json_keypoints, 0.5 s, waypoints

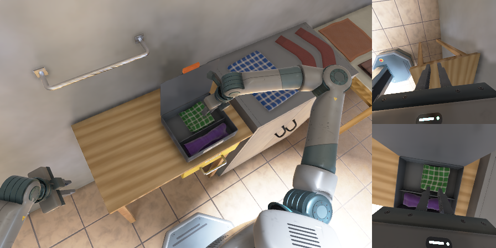R 575 -235 132, 21 7 -98, 4 -100 -6, 26. L 542 382 142, 17 -21 -96, 98 0 17, 24. Base. Camera 200 199 1054, 35 -31 -89, -51 -85 9
{"right": {"points": [549.3, -243.5, 248.8, 573.6, -212.3, 133.2, 575.5, -257.7, 130.4]}, "left": {"points": [521.9, 407.4, 257.1, 563.8, 382.0, 145.4, 520.9, 382.1, 137.8]}, "base": [0.0, 0.0, 0.000]}

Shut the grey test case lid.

{"right": {"points": [538.1, -229.5, 258.3, 566.2, -205.4, 141.9, 567.8, -250.9, 141.8]}, "left": {"points": [522.2, 407.0, 256.7, 564.1, 381.6, 145.1, 521.2, 381.8, 137.4]}, "base": [0.1, 0.4, 0.000]}
